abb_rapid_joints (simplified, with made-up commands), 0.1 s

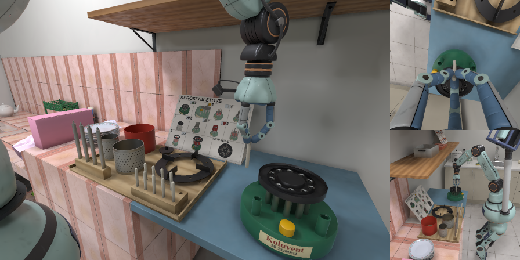R joints 34 26 101 6 48 -21, 404 -279 242, 0 1 -100, 96 -29 0, 4, tips 0 -11 146, 7 4 146, -9 5 146. Torso joints 288. Base. Camera -50 -365 406, 83 45 -32, 48 -88 1
MoveAbsJ [34.4,25.8,100.8,6.0,47.9,-21.4], v10, fine, tool0;
g_MoveTo 3.9;
Set_thumb [0.0,-11.3,145.7];
Set_index [7.3,3.9,145.9];
Set_middle [-9.3,4.6,145.6];
Set_torso [287.8];
Set_base [0.0,0.0,0.0];

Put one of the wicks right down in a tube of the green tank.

MoveAbsJ [37.9,30.4,90.7,5.7,53.3,-24.3], v500, fine, tool0;
g_MoveTo 0.0;
Set_thumb [0.0,-4.1,142.3];
Set_index [-2.5,-1.4,140.4];
Set_middle [-0.7,0.1,141.0];
Set_base [-0.1,0.2,0.0];
